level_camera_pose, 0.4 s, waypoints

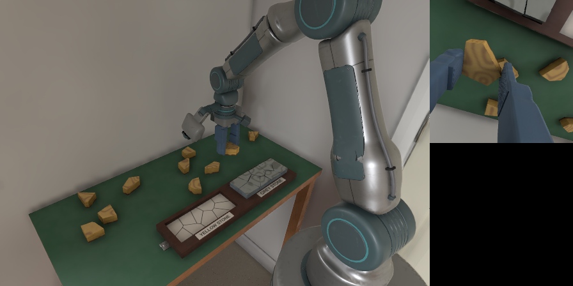R 51 546 782, 1 100 1, -69 1 -73, 51. Base. Camera 643, 3 55 83, 100 -5 0
R513636445501600501431501427051 B500500500

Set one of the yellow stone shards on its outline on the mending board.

R507637423501600501400501496043
